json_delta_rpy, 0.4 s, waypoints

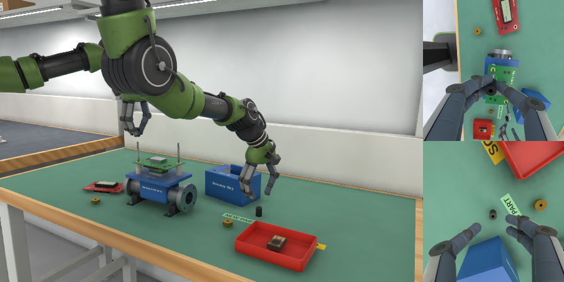R 549 -362 73, 0 1 -100, -80 60 0, 42, tips 0 -30 146, 12 29 146, -12 29 146. L 475 1 235, 0 0 -100, 99 -12 0, 7, tips 0 12 145, 12 -10 146, -12 -13 147. Base. Camera -292 -606 404, 89 42 -21, 42 -91 0

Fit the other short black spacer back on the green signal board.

{"right": {"position": {"x": 0.0, "y": -5.0, "z": -8.1}, "rotation": {"roll": -0.4, "pitch": -0.2, "yaw": -0.5}, "grip": 0.34, "thumb": {"thumb_x": 0.0, "thumb_y": -0.1, "thumb_z": 0.0}, "index": {"index_x": 0.0, "index_y": 1.0, "index_z": -0.1}, "middle": {"middle_x": 0.0, "middle_y": 1.0, "middle_z": -0.1}}, "left": {"position": {"x": 0.4, "y": -2.2, "z": -4.5}, "rotation": {"roll": -0.4, "pitch": -0.1, "yaw": -0.1}, "grip": 0.00, "thumb": {"thumb_x": 0.0, "thumb_y": -6.5, "thumb_z": -2.1}, "index": {"index_x": 0.0, "index_y": 6.0, "index_z": -2.2}, "middle": {"middle_x": 0.0, "middle_y": 8.0, "middle_z": -3.0}}, "base": {"forward": -0.2, "left": 0.0, "turn_left": 0.0}}
